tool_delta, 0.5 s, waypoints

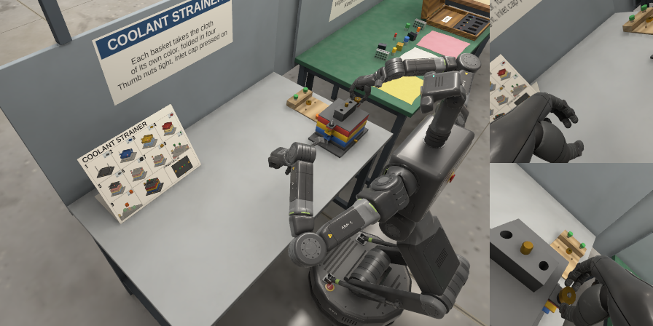R 525 1023 1299, 0 100 0, -79 0 61, 26, tips 15 27 124, 24 68 125, 6 67 125, -10 41 64, -21 40 58. L 149 1025 875, 7 100 6, 60 0 -80, 28, tips 15 -25 124, 24 -68 125, 6 -69 125, -10 -40 66, -22 -39 59. Base. Camera 1188, 0 75 66, 100 0 0

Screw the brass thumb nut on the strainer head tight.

R500500499500500454499t500501500i500500500m500500500r500500500l500499501 L500500500500500500501t500500500i500501500m500501500r500500500l501500499 B500500500
